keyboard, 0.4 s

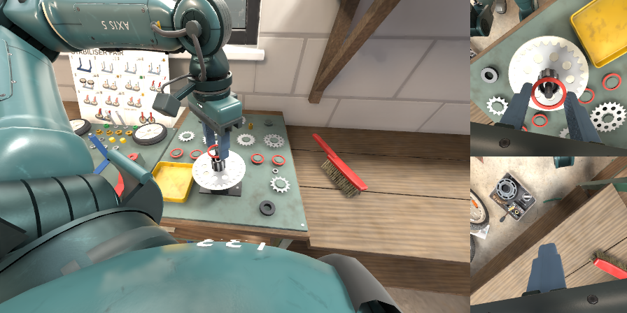R 406 196 49, 0 100 0, -84 0 55, 0. L -40 232 261, -1 100 0, -62 0 79, 42. Base. Head 33 45. Camera 391, 0 71 71, 100 0 0

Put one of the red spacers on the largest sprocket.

L> f17 x10
